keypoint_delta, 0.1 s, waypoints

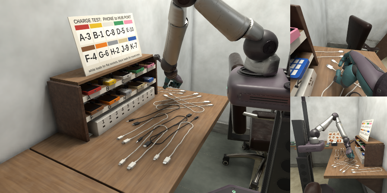R 108 406 1139, -32 88 36, 74 0 67, 3, tips 17 33 104, 19 59 105, 6 43 73, -10 40 65, -22 39 59. Base. Camera 479, -2 37 93, 100 5 0

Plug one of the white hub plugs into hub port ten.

R500546514500497511516498515t500495502i499507503m500500501r500500501l500500501 B500500500
